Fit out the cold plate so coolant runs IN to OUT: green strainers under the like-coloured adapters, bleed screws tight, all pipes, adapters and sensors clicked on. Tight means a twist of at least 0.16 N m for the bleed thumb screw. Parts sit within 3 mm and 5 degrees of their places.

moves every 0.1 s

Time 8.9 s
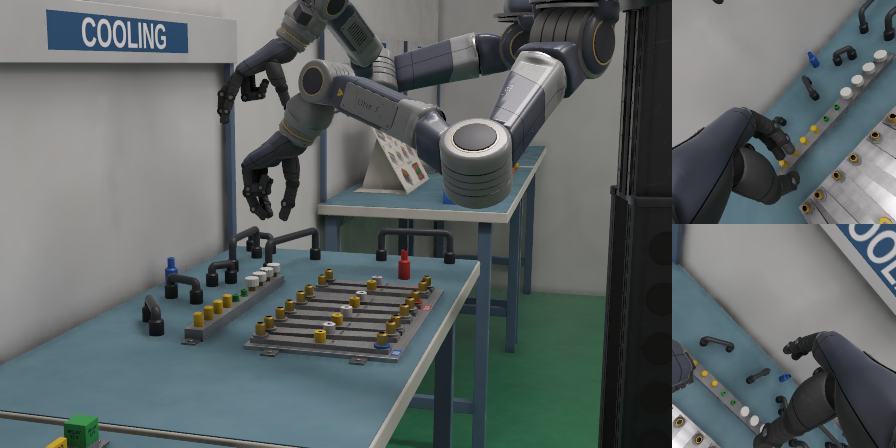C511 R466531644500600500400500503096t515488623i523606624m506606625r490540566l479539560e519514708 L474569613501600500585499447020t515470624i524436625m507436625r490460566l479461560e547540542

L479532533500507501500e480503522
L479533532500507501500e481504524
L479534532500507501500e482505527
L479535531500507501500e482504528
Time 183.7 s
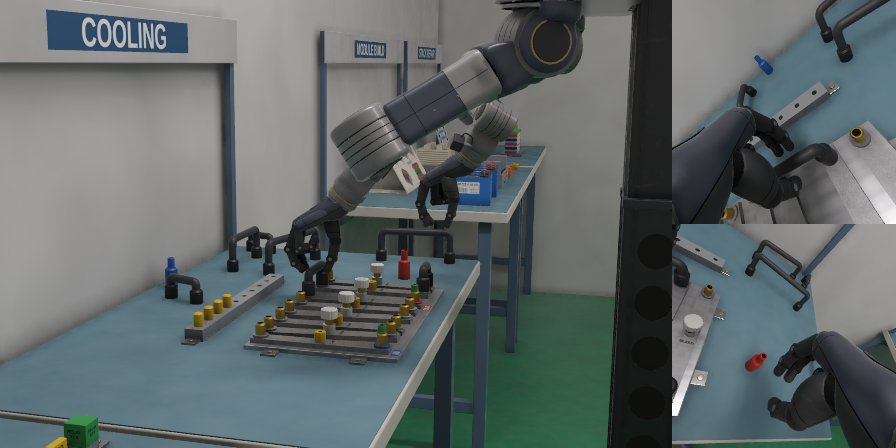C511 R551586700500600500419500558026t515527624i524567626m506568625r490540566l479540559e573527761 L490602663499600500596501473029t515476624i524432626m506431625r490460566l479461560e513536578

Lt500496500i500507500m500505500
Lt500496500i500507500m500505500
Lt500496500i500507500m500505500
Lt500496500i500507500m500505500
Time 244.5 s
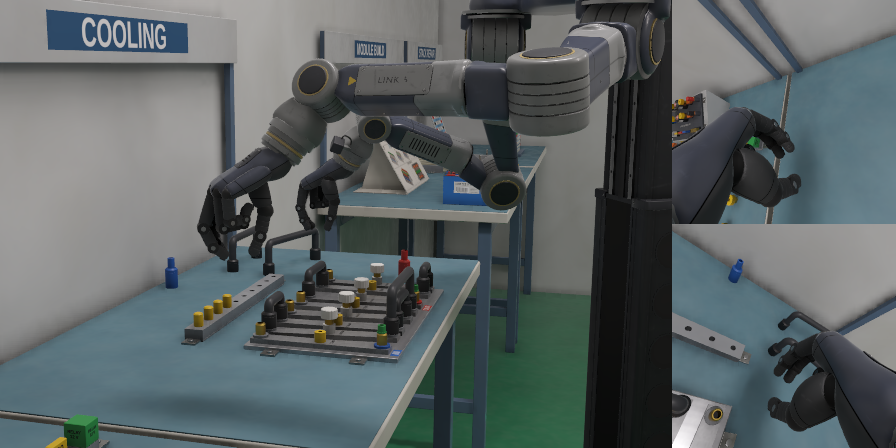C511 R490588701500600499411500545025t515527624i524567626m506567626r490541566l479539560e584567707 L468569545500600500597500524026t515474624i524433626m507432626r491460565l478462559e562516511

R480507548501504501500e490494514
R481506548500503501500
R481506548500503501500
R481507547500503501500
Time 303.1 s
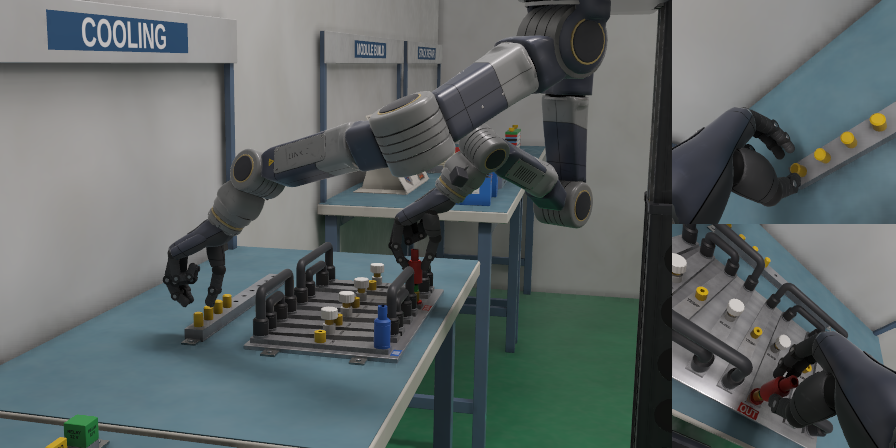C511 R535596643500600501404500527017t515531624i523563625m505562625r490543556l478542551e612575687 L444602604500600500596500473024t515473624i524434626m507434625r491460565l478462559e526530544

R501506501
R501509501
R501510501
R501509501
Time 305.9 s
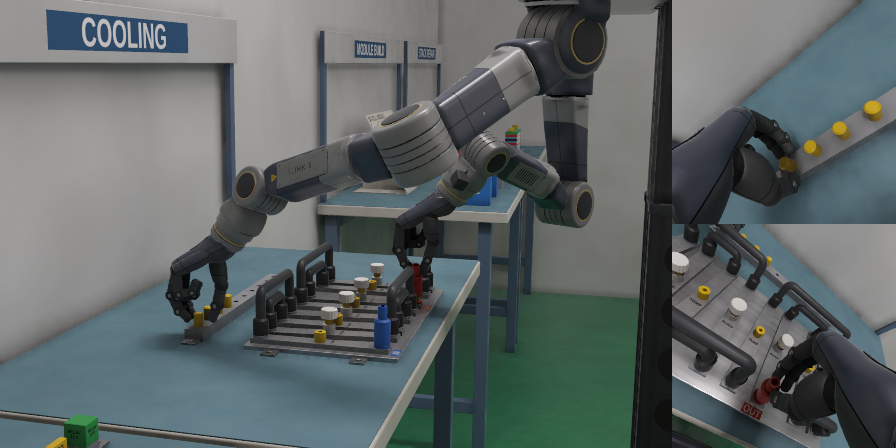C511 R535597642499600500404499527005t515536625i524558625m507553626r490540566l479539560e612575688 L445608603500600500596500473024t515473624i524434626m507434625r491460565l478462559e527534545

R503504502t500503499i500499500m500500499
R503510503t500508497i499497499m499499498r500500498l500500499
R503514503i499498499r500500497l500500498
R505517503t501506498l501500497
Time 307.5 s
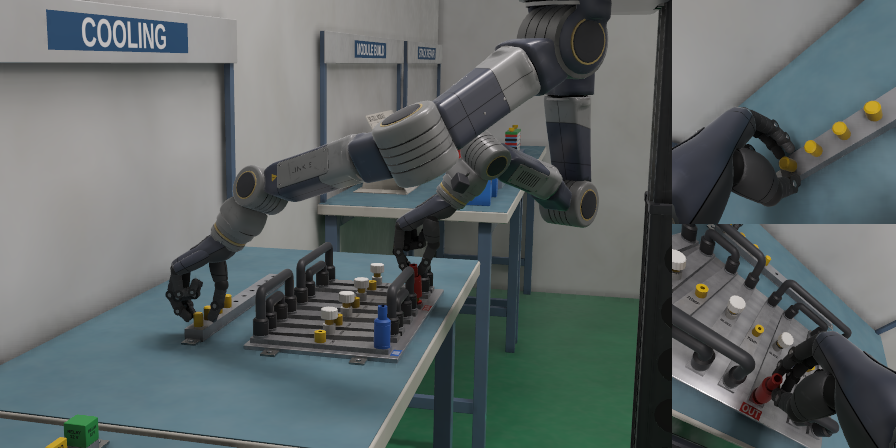C511 R535598643498600499404499527002t515539623i524560626m506552624r490541562l478540556e615575688 L445608603500600500596500473024t515473624i524434626m507434625r491460565l478462559e527534546

R502505501
L501500501
hold
hold
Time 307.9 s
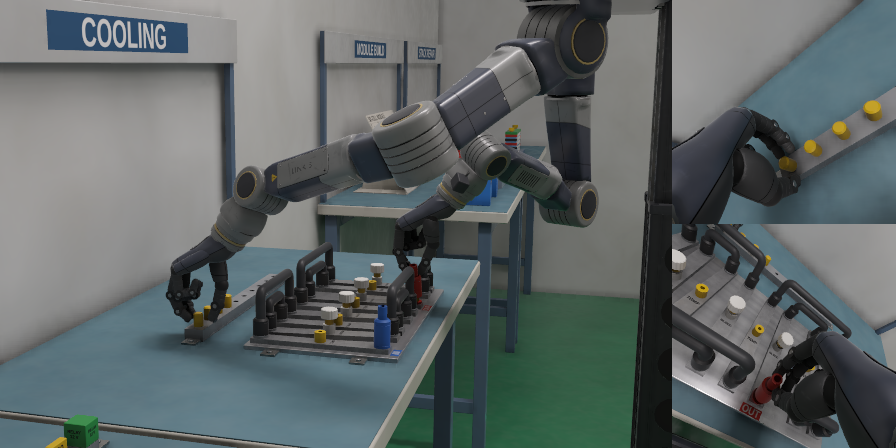C511 R535598643499600500404499527002t515539623i524560626m506552624r490541562l478540556e614575688 L445608603500600500596500473024t515473624i524434626m507434625r491460565l478462559e527534546

hold
hold
hold
hold
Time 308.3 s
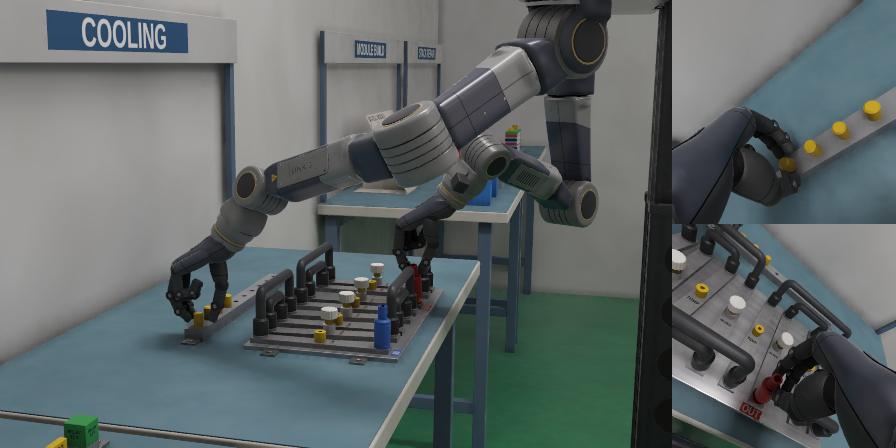C511 R535598643499600500404499527002t515539623i524560626m506552624r490541562l478540556e614575688 L445608603500600500596500473024t515473624i524434626m507434625r491460565l478462559e527534546

hold
Rt501504499
R502505501500499499500t501498500i500500499m501506501r500500501l501500501
Rt501491501i500505500m501513502r500500502l501499503
R502505501500501499500t500487501i500508500m501515501
Rt500487501i500508500r500500502l500500502
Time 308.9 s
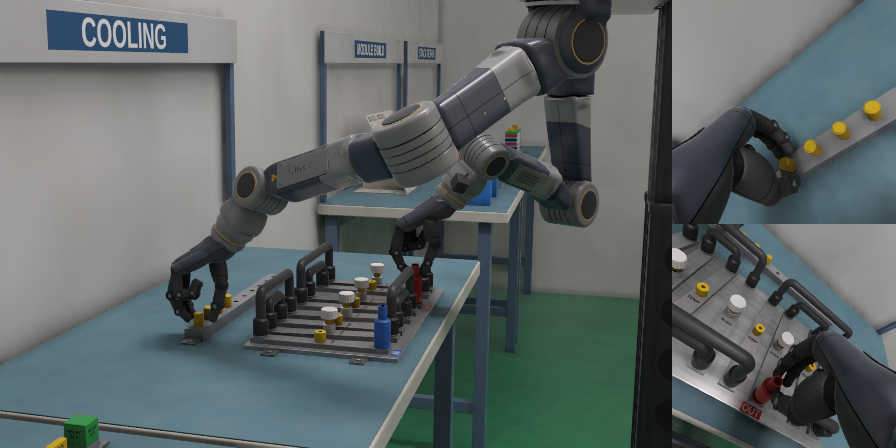C511 R535599643499600499404499527016t514533623i524565626m507563625r490541563l479539558e615575688 L445608603500600500596500473024t515473624i524434626m507434625r491460565l478462559e527534546

R502502499t501489501i500504500m500505500r500500502l500500502
R501496497t501496500i500501500l500500501
R500492496t501500500r500499501
R499493495t500502500
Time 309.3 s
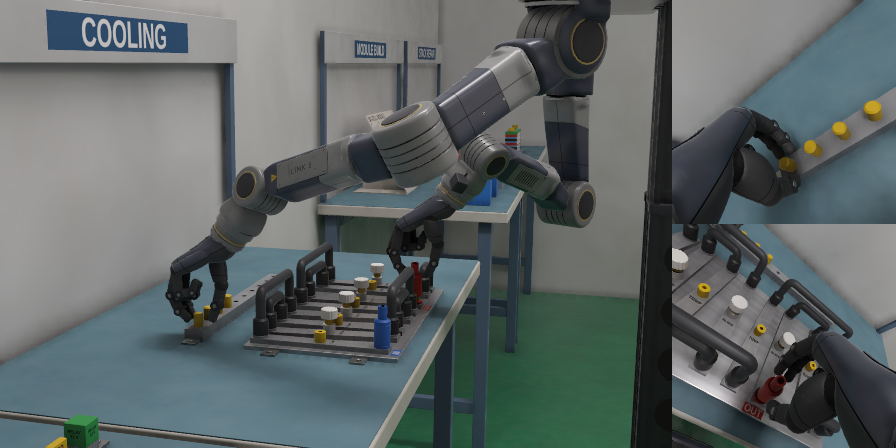C511 R535598642500600499404500527030t515523624i524569626m507568625r490541565l479539560e613575688 L445608603500600500596500473024t515473624i524434626m507434625r491460565l478462559e527534545

R499496495
hold
hold
hold
Rt500505500i500495500m500495500
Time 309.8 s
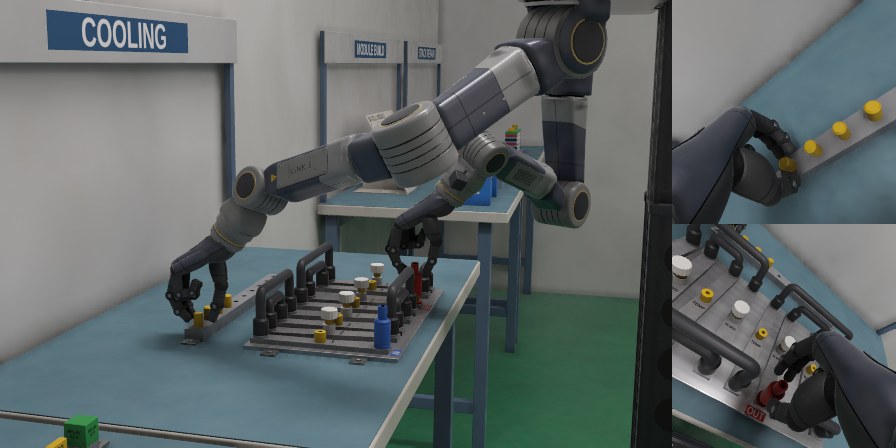C511 R535597640500600499404500527028t515525624i524569626m507568625r490540566l479539560e611575687 L445608603500600500596500473024t515473624i524434626m507434625r491460565l478462559e527534545

hold
Rt500505500i500494500m500495500
Rt500504500i500494500m500495500
Rt500504500i500494500m500495500
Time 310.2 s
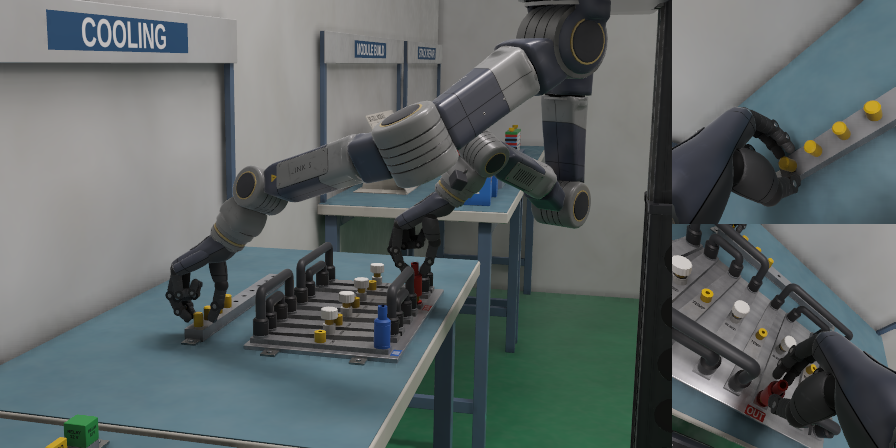C511 R535597640500600499404500527016t515531624i524562626m507562625r490540566l479539560e611575687 L445608603500600500596500473024t515473624i524434626m507434625r491460565l478462559e527534546

R501499500t500504500i500494500m500495500
Rt500499500i500494500m499500500
Ri500494500
R501500501t500502499m500498499
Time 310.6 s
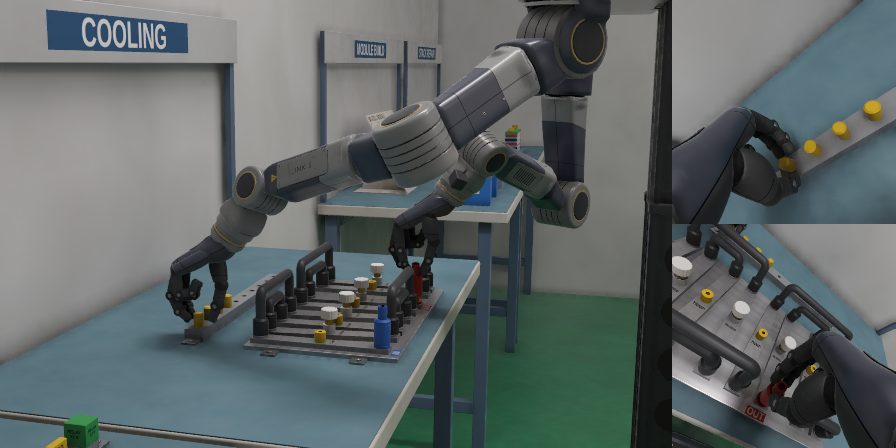C511 R535597640500600499404500527011t515531625i524555626m506560626r490540566l479539560e610575687 L445608603500600500596500473024t515473624i524434626m507434625r491460565l478462559e527534546

Rt500510497i499497498m500494498r500500499l500500499
Rt501516496i498495497m500492497r500500497l501500497
Rt501516496m500491497
R502500502t502514496i499494498m500490496r500500497l501501497
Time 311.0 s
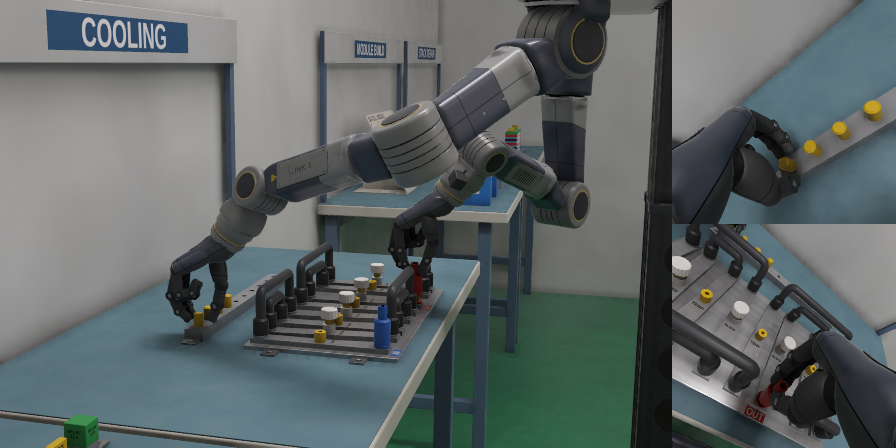C511 R535597641500600500404500527008t515534624i524554625m506560626r490540564l479539558e610575687 L445608603500600500596500473024t515473624i524434626m507434625r491460565l478462559e527534546

R504500504501499500500i499494497m499489495r500500497l501500497
R504500506t503515495i498492497m499488494l500500498
R504500506t503517494r500500497l500500498
R503500505t503518493i498492496m500493497l500500498
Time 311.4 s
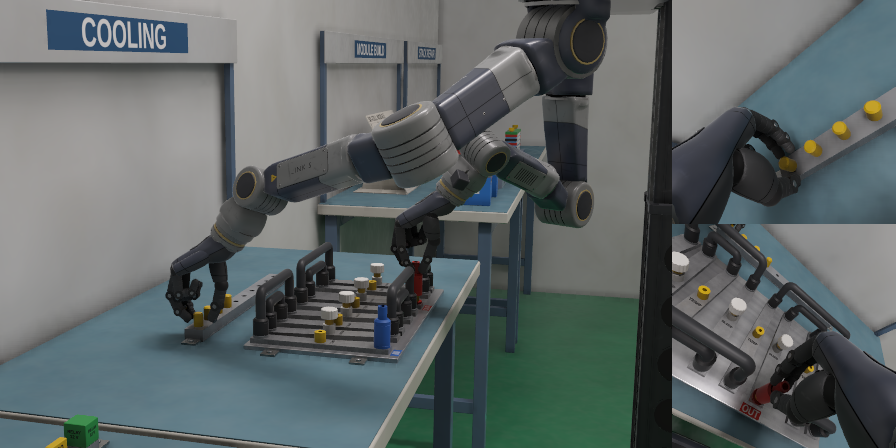C511 R536597642499600500404499526004t515535624i524553625m506556624r490540560l479539554e613575688 L445608603500600500596500473024t515473624i524434626m507434625r491460565l478462559e527534545

Ri498491496r500501497l500501498
Rl500501498
Rt502516494
Rr499501499l500501499
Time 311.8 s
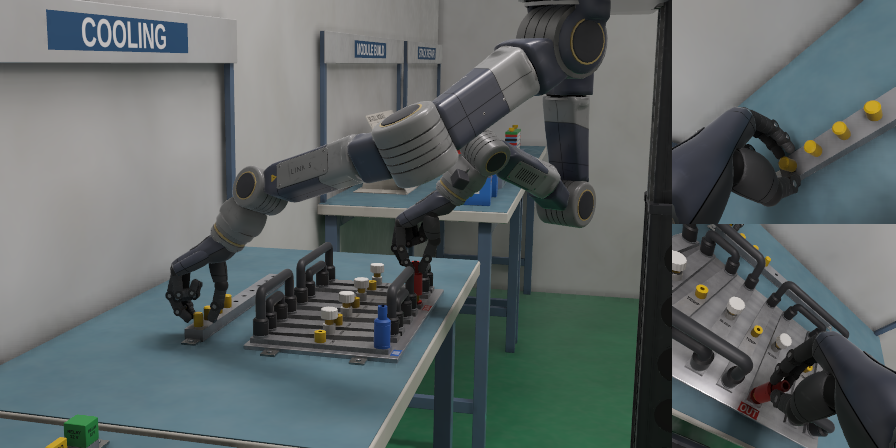C511 R536597643499600500404499527004t515536624i524554625m507556624r491541557l479540552e613575688 L445608603500600500596500473024t515473624i524434626m507434625r491460565l478462559e527534546

R502503501
R503508501
R504513501r500502499l500501499
R505517501
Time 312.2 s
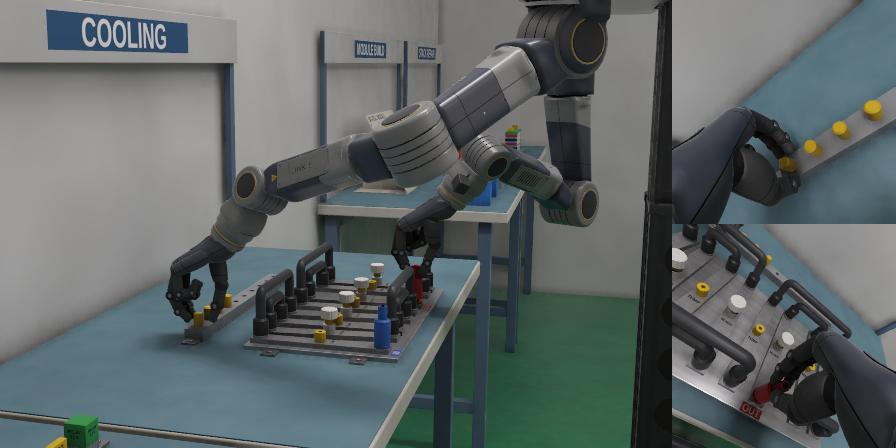C511 R535599643498600500404498527004t515536624i524554625m507556624r490542556l478542551e615575688 L445608603500600500596500473024t515473624i524434626m507434625r491460565l478462559e527534546

R505517501i497492497
R506521501t502518493
R507519501
R507519502
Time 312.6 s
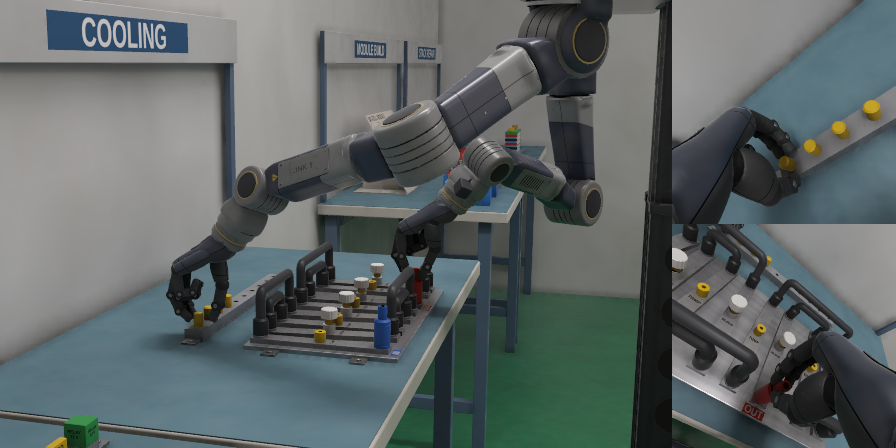C511 R535600643496600499404496527004t515536624i524554625m506556623r490543556l478542551e616575689 L446608603500600500596500473024t515473624i524434626m507434625r491460565l478462559e527534546

R506516502
R505511502
R504506502
R502501502
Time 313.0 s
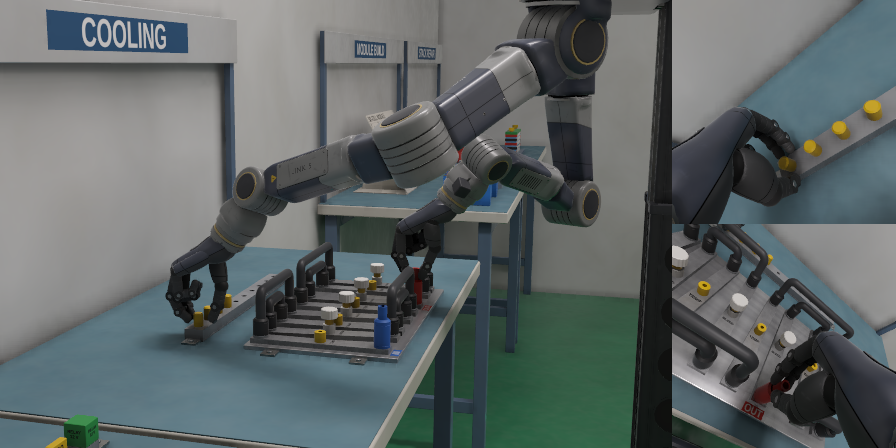C511 R535600643498600500404498527004t515536623i524554625m506556624r490543556l478542551e616575688 L445608603500600500596500473024t515473624i524434626m507434625r491460565l478462559e527534546

R502498502
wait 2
R501498502
R501497502
Rt502516494i498490496m499491496
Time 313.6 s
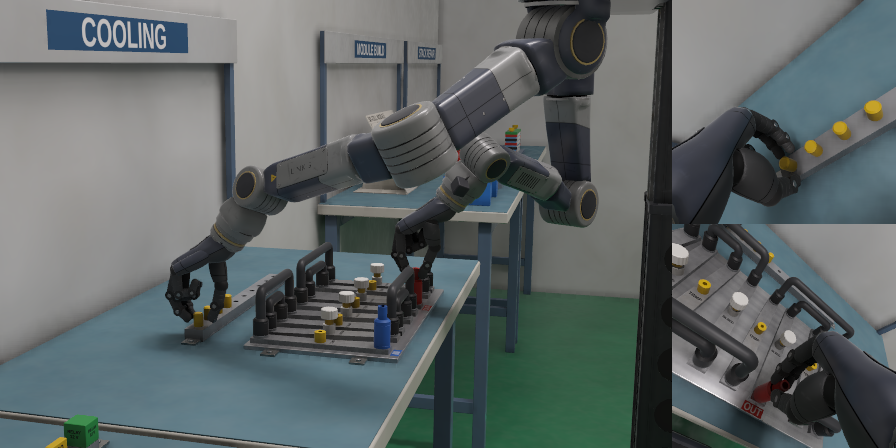C511 R536599643500600500404500526004t515537623i524555625m507557625r490543556l478542551e615575688 L445608603500600500596500473024t515473624i524434626m507434625r491460565l478462559e527534545

hold
hold
Rt501508497i499495498m500496498 Lt500495500i500506500m500505500
R501497501500499500500t499500500i499500500m500501500
Rt500499500i500502500m500502500 Lt500495500i500507500m500506500
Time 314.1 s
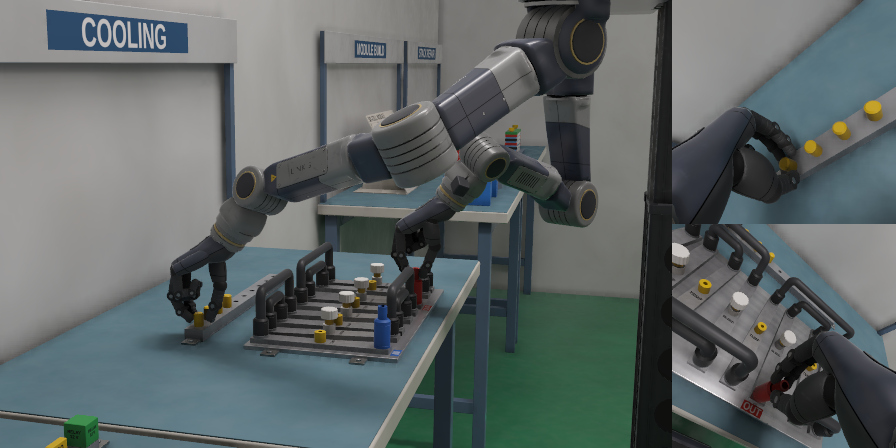C511 R536599643500600501403500526005t515536624i524555625m506557625r490543556l478542551e615575688 L445608603500600500596500473017t515470624i524438626m507437626r491460565l478462559e527534545

R501495502500501501500t500498500i500503500m500503500 Lt500496500i500507500m500506500
R501487502t500497500i500503500m500503500 Lt500496500i500507500m500506500
R501478503t500492500i500510500m500508500r500499502l500499501 Lt500498500i500507499m500501499
R501466510t500488500i499514499m500511500r500497503l501497503 Lt500497499i499502499m499503498
